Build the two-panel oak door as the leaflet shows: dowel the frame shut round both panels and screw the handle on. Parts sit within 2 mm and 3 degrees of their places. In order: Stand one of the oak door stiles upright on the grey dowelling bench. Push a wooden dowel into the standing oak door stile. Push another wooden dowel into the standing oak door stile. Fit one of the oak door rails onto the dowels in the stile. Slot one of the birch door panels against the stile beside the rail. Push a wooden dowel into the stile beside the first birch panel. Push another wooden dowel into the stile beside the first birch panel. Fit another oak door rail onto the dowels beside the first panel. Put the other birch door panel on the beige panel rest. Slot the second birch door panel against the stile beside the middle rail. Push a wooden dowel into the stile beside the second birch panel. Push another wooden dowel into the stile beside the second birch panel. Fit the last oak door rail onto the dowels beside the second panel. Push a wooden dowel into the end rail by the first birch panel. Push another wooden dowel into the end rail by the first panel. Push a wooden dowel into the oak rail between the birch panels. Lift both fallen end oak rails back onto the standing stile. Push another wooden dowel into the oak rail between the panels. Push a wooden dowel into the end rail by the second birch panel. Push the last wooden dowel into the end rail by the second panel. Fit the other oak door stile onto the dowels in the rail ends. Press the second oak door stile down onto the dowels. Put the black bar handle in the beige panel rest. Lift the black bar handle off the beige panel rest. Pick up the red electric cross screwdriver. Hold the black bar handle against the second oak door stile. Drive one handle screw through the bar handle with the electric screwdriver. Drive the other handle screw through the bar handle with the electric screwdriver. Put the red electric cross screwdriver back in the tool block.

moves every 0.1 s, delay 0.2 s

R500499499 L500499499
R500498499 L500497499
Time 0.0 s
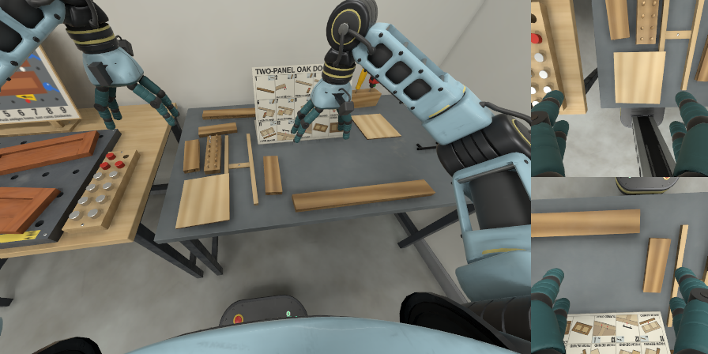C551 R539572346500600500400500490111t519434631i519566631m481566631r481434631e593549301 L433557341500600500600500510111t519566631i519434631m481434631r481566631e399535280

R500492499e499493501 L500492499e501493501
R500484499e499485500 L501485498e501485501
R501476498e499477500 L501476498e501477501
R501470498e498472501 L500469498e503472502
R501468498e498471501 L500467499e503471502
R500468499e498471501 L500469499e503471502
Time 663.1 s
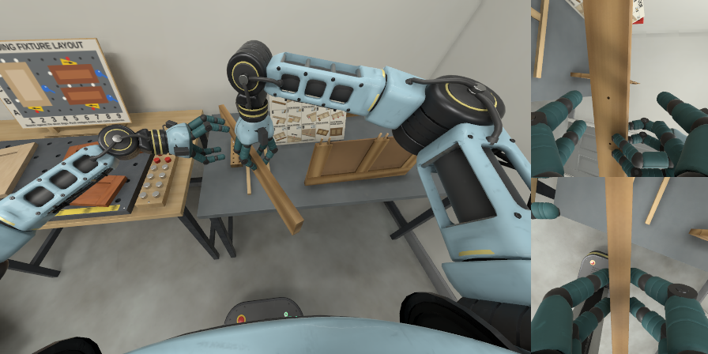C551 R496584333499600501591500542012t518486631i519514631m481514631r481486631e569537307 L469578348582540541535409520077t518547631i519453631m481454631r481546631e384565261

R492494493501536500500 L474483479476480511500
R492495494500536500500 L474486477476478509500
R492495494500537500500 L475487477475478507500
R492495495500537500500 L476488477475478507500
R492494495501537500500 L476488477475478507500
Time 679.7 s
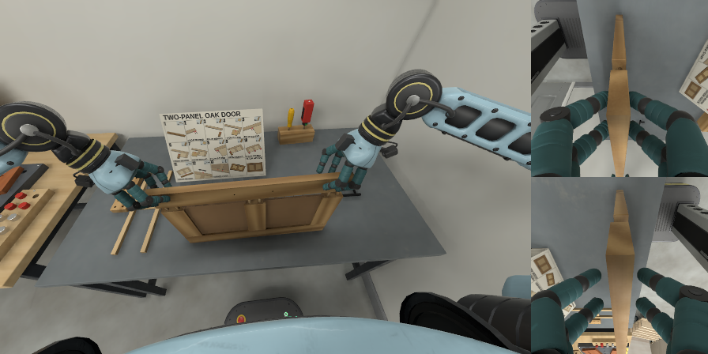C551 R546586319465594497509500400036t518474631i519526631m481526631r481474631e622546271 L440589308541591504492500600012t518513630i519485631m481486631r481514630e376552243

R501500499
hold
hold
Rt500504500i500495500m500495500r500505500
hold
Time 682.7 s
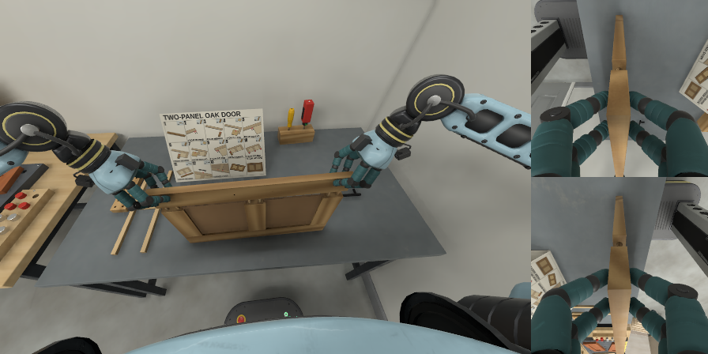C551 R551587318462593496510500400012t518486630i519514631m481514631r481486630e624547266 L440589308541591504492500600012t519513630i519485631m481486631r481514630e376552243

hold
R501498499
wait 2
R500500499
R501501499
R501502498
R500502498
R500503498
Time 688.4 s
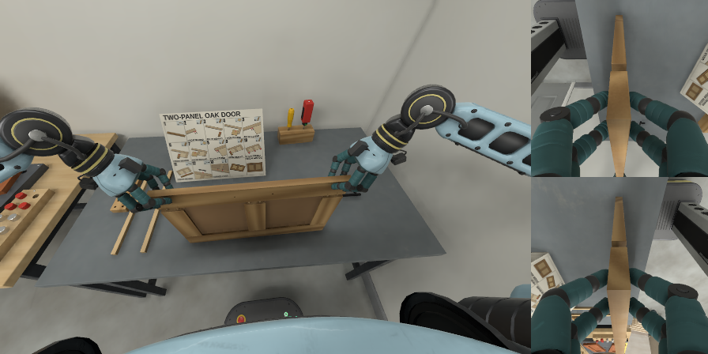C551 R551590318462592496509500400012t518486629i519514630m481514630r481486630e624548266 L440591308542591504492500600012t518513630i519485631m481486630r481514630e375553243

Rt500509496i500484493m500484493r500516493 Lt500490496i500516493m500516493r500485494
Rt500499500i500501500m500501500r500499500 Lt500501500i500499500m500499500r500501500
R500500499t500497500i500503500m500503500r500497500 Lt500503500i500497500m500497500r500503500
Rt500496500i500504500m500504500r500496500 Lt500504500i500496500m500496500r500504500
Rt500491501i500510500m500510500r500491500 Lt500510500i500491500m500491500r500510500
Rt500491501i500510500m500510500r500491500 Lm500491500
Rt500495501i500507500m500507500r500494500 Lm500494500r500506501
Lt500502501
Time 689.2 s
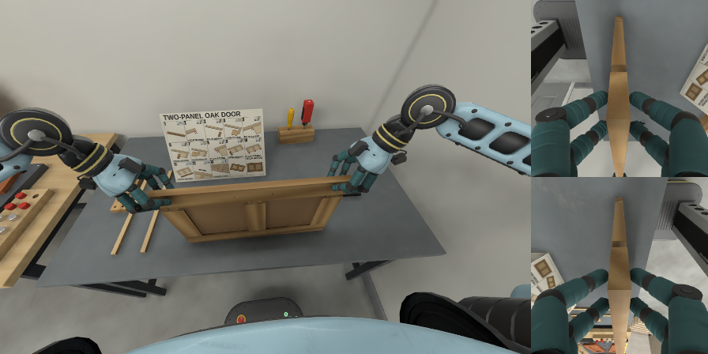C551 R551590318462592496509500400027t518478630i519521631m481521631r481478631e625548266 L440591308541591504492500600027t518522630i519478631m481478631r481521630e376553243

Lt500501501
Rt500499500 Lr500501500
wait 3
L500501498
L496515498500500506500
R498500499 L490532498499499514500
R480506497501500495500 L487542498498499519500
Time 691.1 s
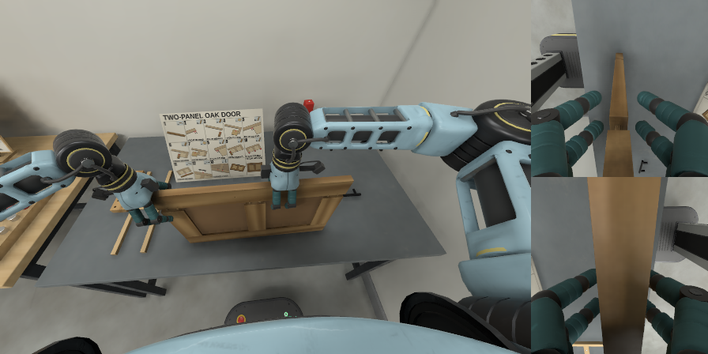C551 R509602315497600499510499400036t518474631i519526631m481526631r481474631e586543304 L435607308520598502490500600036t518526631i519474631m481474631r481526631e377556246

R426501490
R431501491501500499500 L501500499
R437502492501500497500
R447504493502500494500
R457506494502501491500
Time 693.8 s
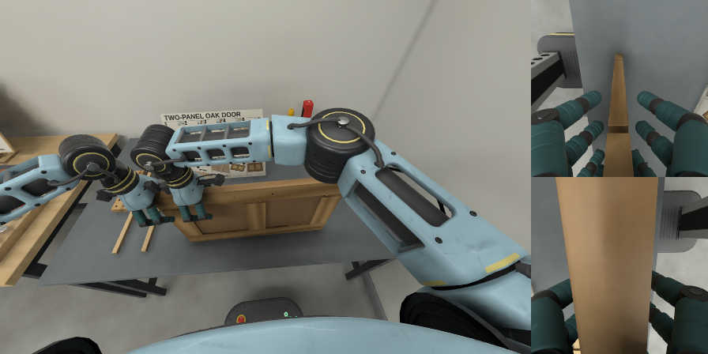C551 R460609311510600502509501400036t518474631i519526631m481526631r481474631e530547304 L434610309520598503490499600036t518526631i519474631m481474631r481526631e377557248

R503523505 L502523503
R504523505
hold
L502521504
R499503506499500500500m500501500r500499500 L499503506499500500500
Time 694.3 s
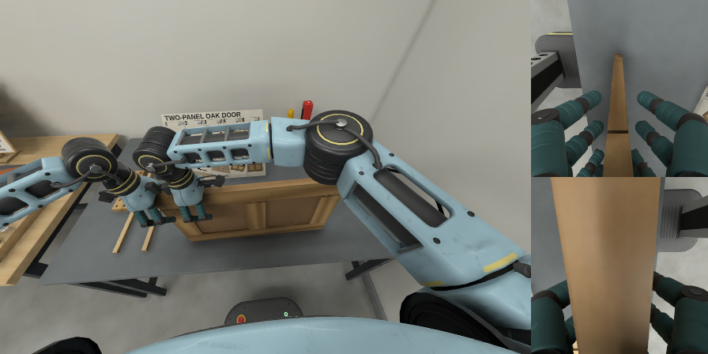C550 R459610312509600502509501400036t518474631i519526631m481526631r481474631e530548305 L434611310521598504490498599036t518526631i519474631m481474631r481526631e376557249

hold
L500503505
hold
hold
hold
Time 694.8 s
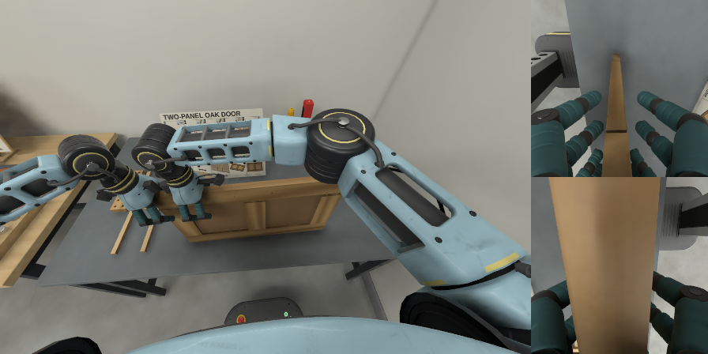C551 R459609311508600500508500400036t518474631i519526631m481527631r481474631e531547303 L434610309521598504490498599036t518526631i519474631m481474631r481526631e377556246

hold
R503501500501500498500 L502501499
R505499499501500496500 L503499497
R506497498501500495500 L505497494498501501500
R507495497501500496500 L505495493
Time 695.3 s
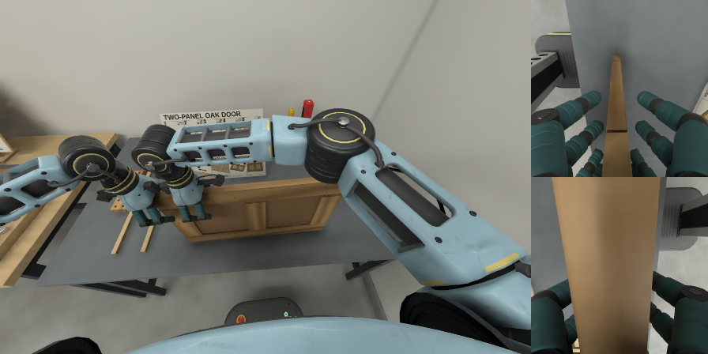C551 R460609311509600501509500400036t518474631i519526631m481527631r481474631e531547303 L434610309521598504490498600036t518526631i519474631m481474631r481526631e377556246

R506496498501500497500 L505495495
hold
R503499499
hold
hold
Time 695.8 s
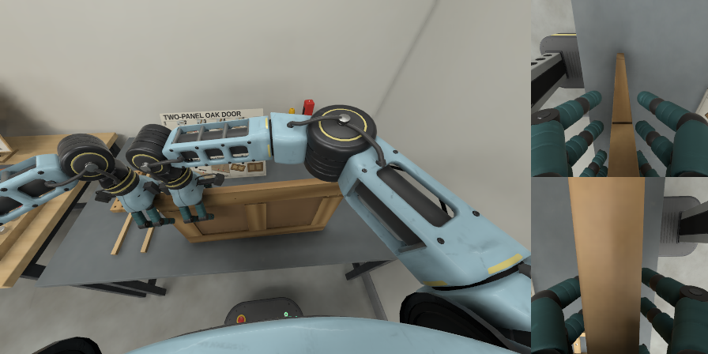C551 R461607310513599502509501400036t518474631i519526631m481527631r481474631e530545302 L436608307520598502491500600036t518526631i519474631m481474631r481526631e377556246

hold
hold
R502501499 L502500499
L503501499
hold
hold
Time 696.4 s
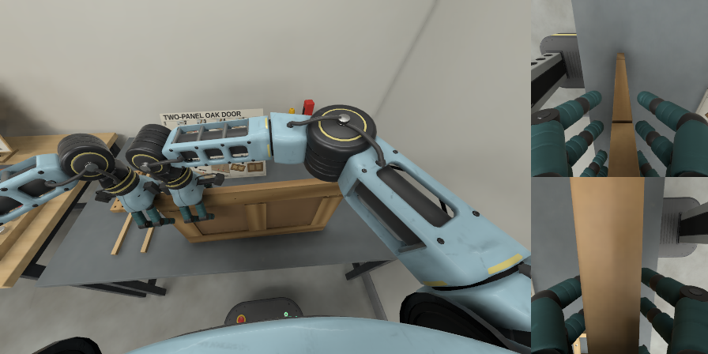C551 R462607310514599502509501400036t518474631i519526631m481527631r481474631e530545302 L436608307520598502491500600036t518526631i519474631m481474631r481526631e377556246

hold
R526499502500500502500i500499500m500499500r500501500
R551498504499499504500t500504500i500494499m500494499r500506499 L502499499500500502500
R572497507499499505500t501500500i500499500m500499500r500501500 L507496501499500509500
R579496507499500505500i500501500r500499500 L515493503498500516500
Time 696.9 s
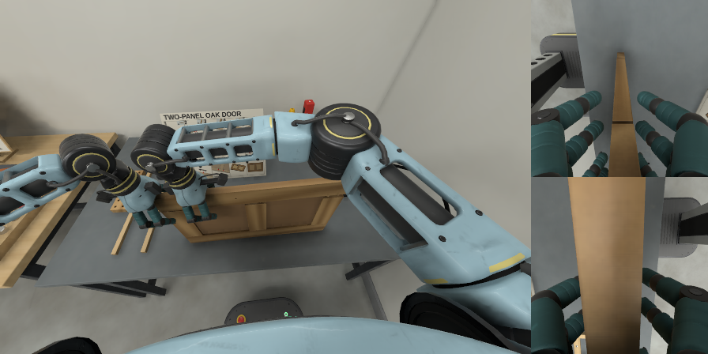C551 R469607310512599503509501400034t518474631i519525631m481526631r481475631e539545305 L436609307520598502491500600036t518526631i519474631m481474631r481526631e378556247

R580496507499500505500 L530492505498500517500
R578496506498500505500 L545494505499499514500
R577497506498500504500 L560496506
R578497506498500503500 L571497506e543507561
R579497506499500502500 L576497507e551505559
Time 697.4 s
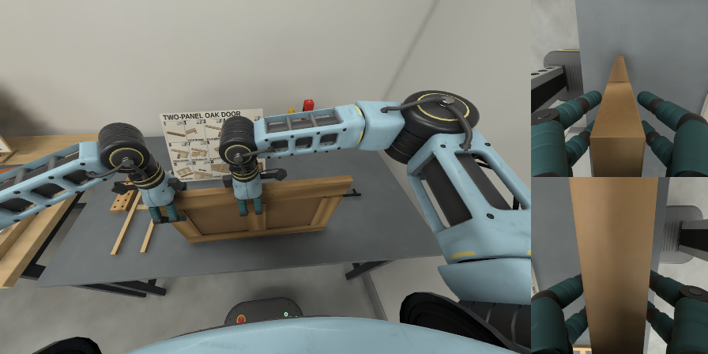C551 R497606313504600502509502400035t519474631i519525631m481526631r481474631e567543308 L446607308502600500491500600036t518526631i519474631m481474631r481526631e383559260

R579498506 L578498506e556503554
R578498506 L579498506
R577499506499500500500 L578499506
R574499506499500503500 L578499506
R569500505499500508500 L578499506
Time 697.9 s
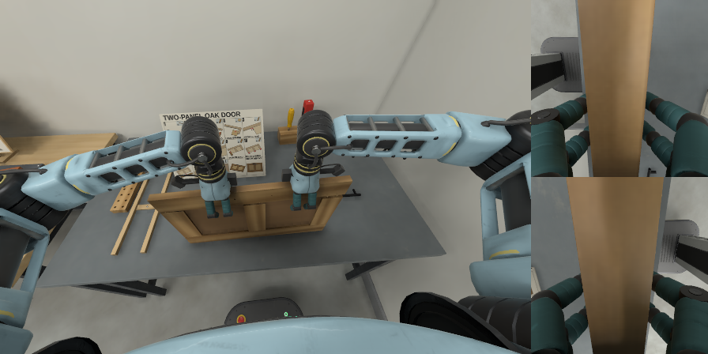C551 R532605316500600501509501400035t519474631i519526631m481526631r481474631e605545293 L480606312499600499490500600036t518526631i519474631m481474631r481526631e409561288

R559501505498499513500 L578499506
R547503504498499517500 L576499506501500499500
R529502502498500513500 L571500506501500501500
R514501501 L563501505500500503500
L553502504500500507500
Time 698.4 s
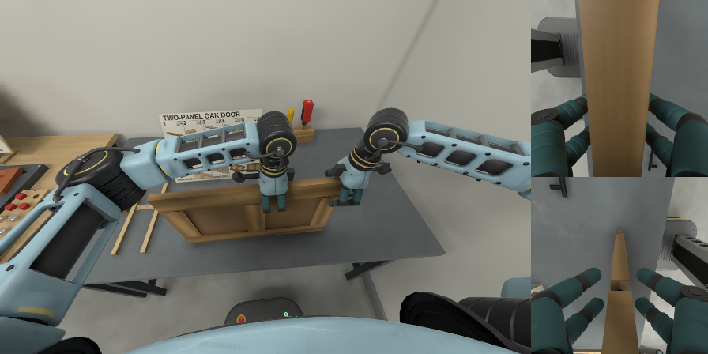C551 R554606319484599499510500400035t519474631i519526631m481526631r481474631e620549273 L510606315498600499490501600036t518526631i519474631m481474631r481526631e433560297

R499499500500500500500 L543503504500500509500
R498499499 L528502503
L514501501501500503500
L503500500
hold
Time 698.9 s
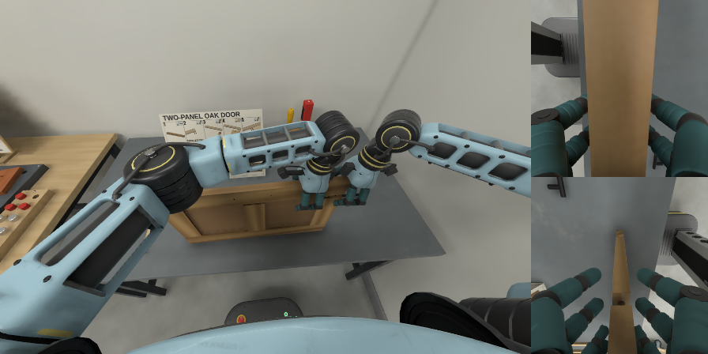C551 R556606319480598498510500400035t519474631i519526631m481526631r481474631e623550268 L529607316488599498490501600036t518526631i519474631m481474631r481526631e461557295

hold
hold
hold
hold
R497499498
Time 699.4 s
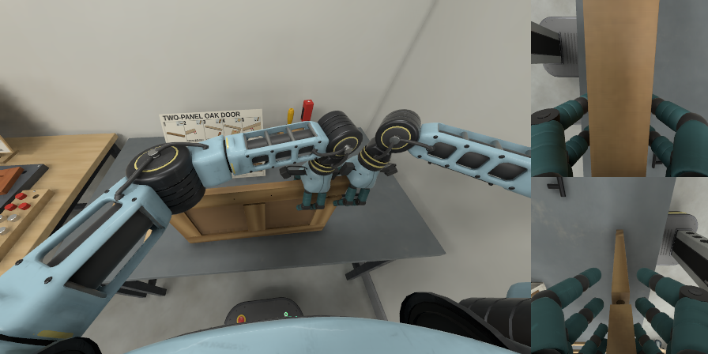C551 R556606319480598498510500400035t519474631i519526631m481526631r481474631e623550268 L530607316488599499490500600036t518526631i519474631m481474631r481526631e463556294

hold
hold
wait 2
R499503499 L499503499
R499506500 L499507499
R499509500 L498510500
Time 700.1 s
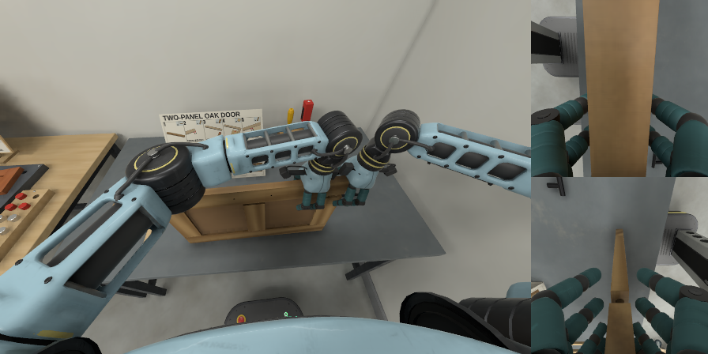C551 R555606319480598498510500400035t519474631i519526631m481526631r481474631e623550269 L530607317488599499490500600036t518526631i519474631m481474631r481526631e463556295

R499510500 L498512500
R500512500 L498515500
R499513501 L498517501
R499512502 L497516502
L497515502
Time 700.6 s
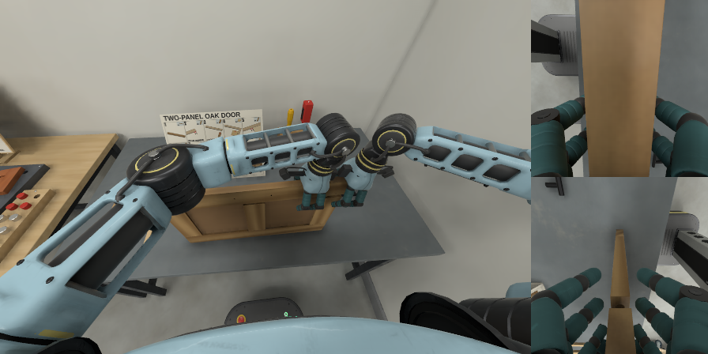C551 R555609320480598498510500400035t519474631i519526631m481526631r481474631e623550270 L530608317489599499490500600036t518526631i519474631m481474631r481526631e463557296

hold
hold
R499511501 L497515501
R499514501 L496517502
R499516502 L496518502
R499518502 L496519502
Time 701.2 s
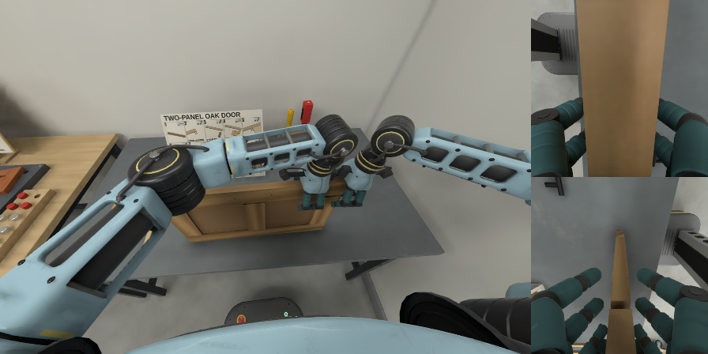C551 R555609321480598499510501400035t519474631i519526631m481526631r481474631e623551271 L531609318490600499490500600036t518526631i519474631m481474631r481526631e463558296

R498520502 L496520503
R498521503 L496521503
R498520503
hold
L495519504
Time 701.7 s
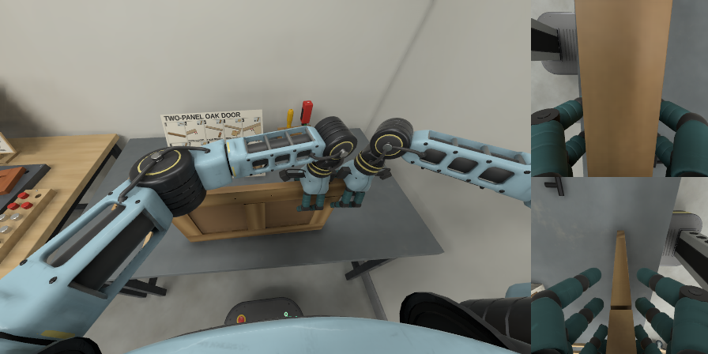C551 R556611321479598500510502400035t519474631i519526631m481526631r481474631e622551272 L531610319490600499490500600036t518526631i519474631m481474631r481526631e463558297

hold
hold
R498511502 L495512503
R498504501 L495505502
R497497500 L495498501
R497491499 L495492500
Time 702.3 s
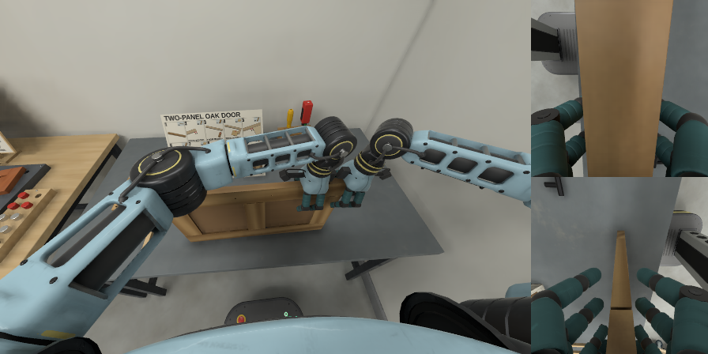C551 R556611321479598499510501400035t519474631i519526631m481526631r481474631e622551272 L531610319490599499490500600036t518526631i519474631m481474631r481526631e463558297

R497490498 L496492499
hold
hold
hold
L500500498
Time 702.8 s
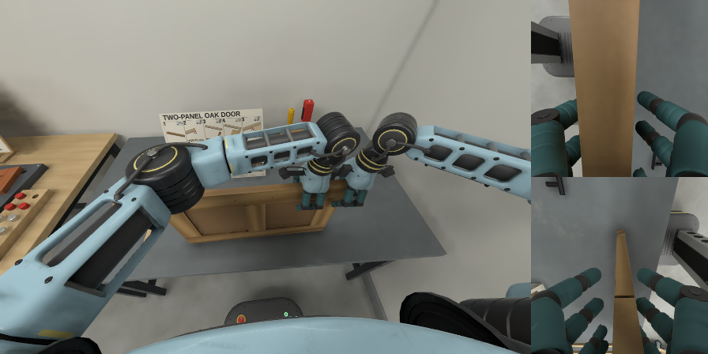C551 R555608319480598498510500400035t519474631i519526631m481526631r481474631e623550269 L530607317488599499490500600036t518526631i519474631m481474631r481526631e463556295

hold
hold
hold
L497500498
R499501498 L496500498
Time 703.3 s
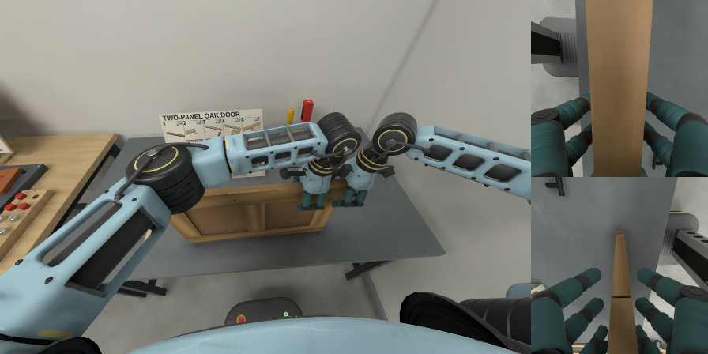C551 R555608319480598498510500400035t519474631i519526631m481526631r481474631e622550269 L530607316488599499490500600036t518526631i519474631m481474631r481526631e463556294

R499501499
hold
hold
hold
R499503498
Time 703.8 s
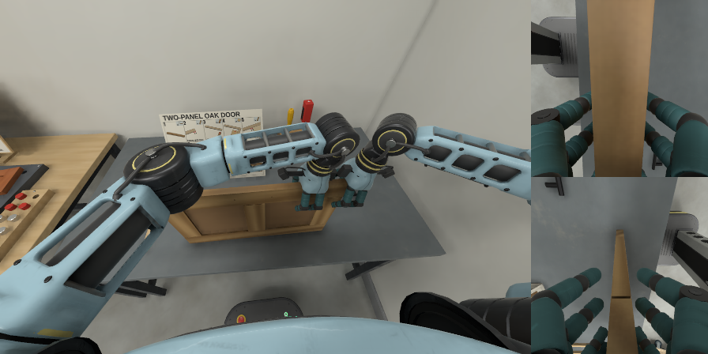C551 R555608319480598498510500400035t519474631i519526631m481526631r481474631e623550269 L529608316488599499490500600036t518526631i519474631m481474631r481526631e462557295

R499506497 L495500498
R499506497 L472500497500500498500
L446500494500500496500
L425499492500500495500
L417499491500500495500e413511498
Re500499501 L418499490500500495500
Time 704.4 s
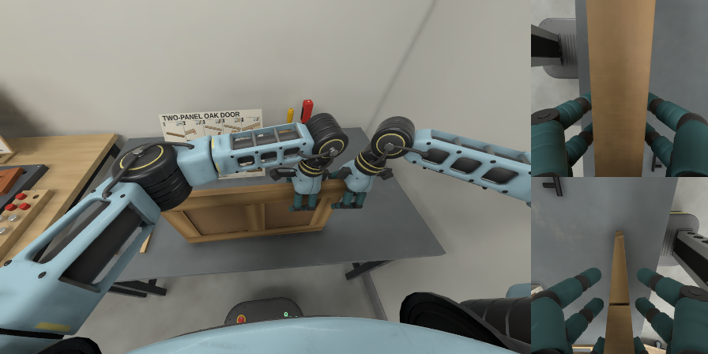C551 R555610319480598498510500400035t519474631i519526631m481526631r481474631e622551269 L522608316490599499490500600036t518526631i519474631m481474631r481526631e452558297

L425499491500500495500
L445499492
L471500495499500498500
L508501500499500499500
L539502504
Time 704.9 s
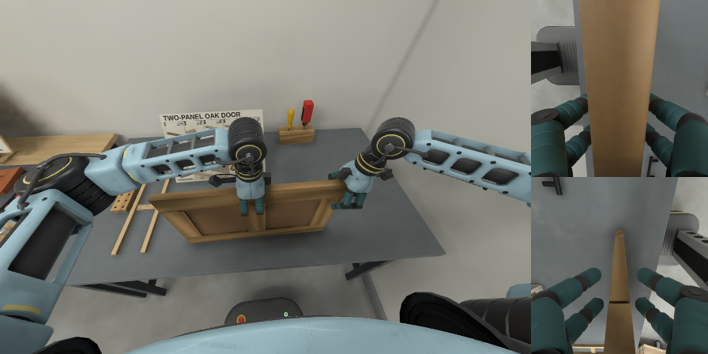C551 R555610319480598498510500400035t519474631i519526631m481526631r481474631e623551268 L491607313499600501490499600036t518526631i519474631m481474631r481526631e419561293

L563502506
L573501506
L573501505501500501500
L567502504501500503500
L556503503500501507500
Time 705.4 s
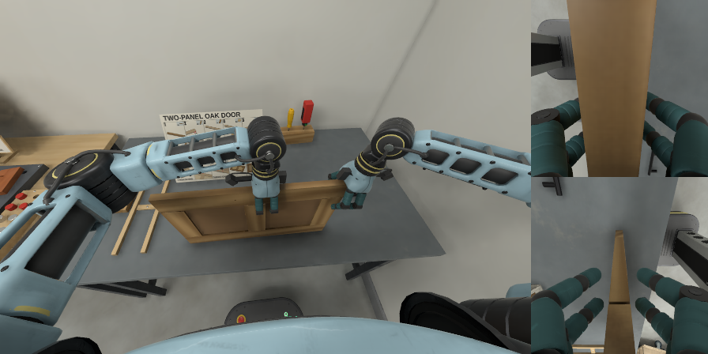C551 R555610319480598498510500400035t519474631i519526631m481526631r481474631e623551268 L506608314499600499490501600036t518526631i519474631m481474631r481526631e432561296

L545504502500501509500
L528503501501501507500
L513501500501500504500
hold
hold
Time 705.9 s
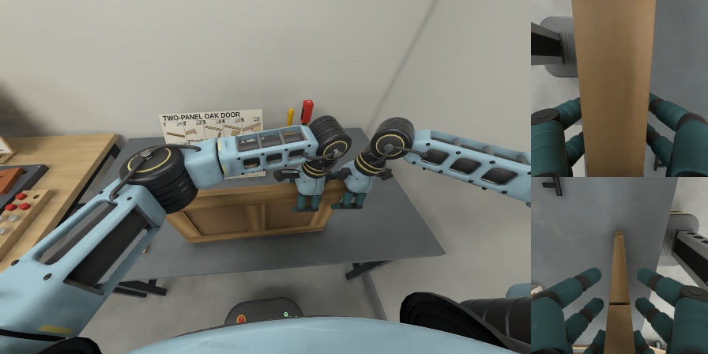C551 R555610319480598498510500400035t519474631i519526631m481526631r481474631e622551269 L528610316488599498491501600036t518526631i519474631m481474631r481526631e462557295

L499500499
hold
hold
hold
L500500499
hold
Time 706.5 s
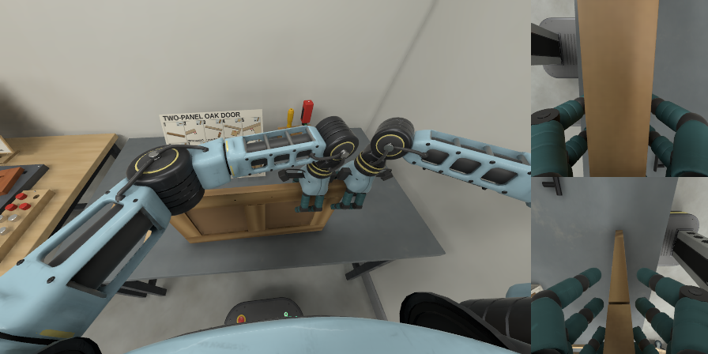C551 R555610319480598498510500400035t519474631i519526631m481526631r481474631e623551269 L529609316488599499491500600036t518526631i519474631m481474631r481526631e462557295

hold
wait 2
R499502500 L499502499
R499505500 L499504499
R499507500 L499506499
R499508499 L498508500
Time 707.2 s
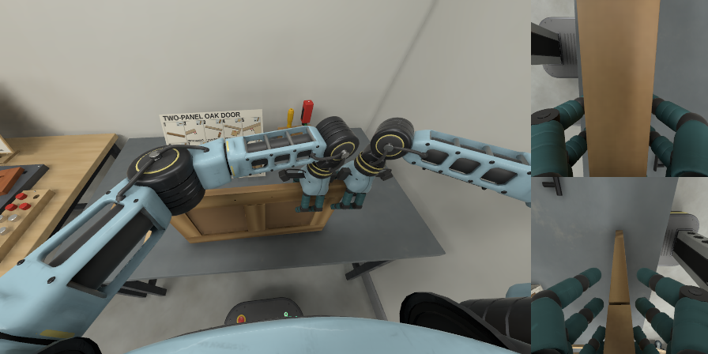C551 R555611319480598498510500400035t519474631i519526631m481526631r481474631e623551269 L529610316488599499491500600036t518526631i519474631m481474631r481526631e463557295

R499510500 L498510500
R499512501 L498512501
R499513501
hold
hold
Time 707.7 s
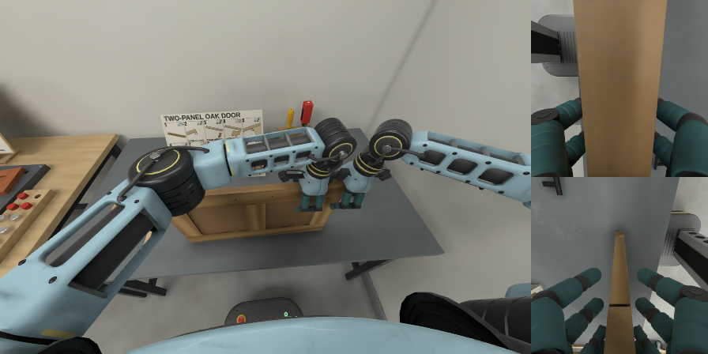C551 R555611320480598499510501400035t519474631i519526631m481526631r481474631e623551271 L530611318489599499491500600036t518526631i519474631m481474631r481526631e463558296

hold
R499514502 L497514502
R499516502 L497516502
R499517502 L497518502
R499519502 L497519503
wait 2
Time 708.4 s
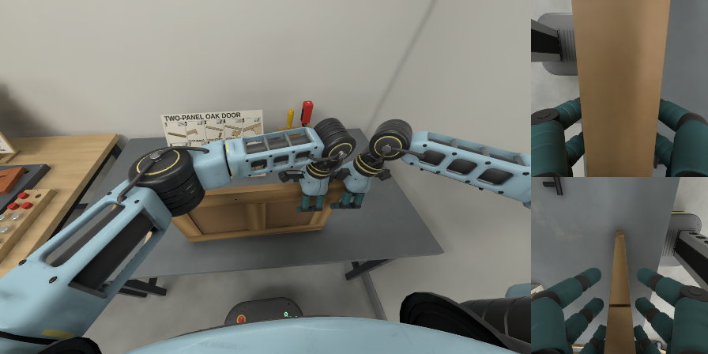C551 R555611321480598499510501400035t519474631i519526631m481526631r481474631e623551272 L530611318490600499491500600036t518526631i519474631m481474631r481526631e463559297

L497519505
hold
hold
hold
R499512502 L496512503
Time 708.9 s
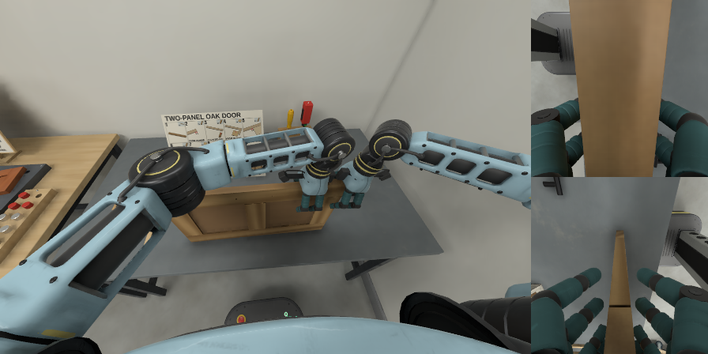C551 R556611321480598499510501400035t519474631i519526631m481526631r481474631e623551272 L531611319491600499491500600036t518526631i519474631m481474631r481526631e463559297

R499505502 L496505503
R499498502 L497498502
R499492500 L497493501
R499491498 L498492499
hold
hold
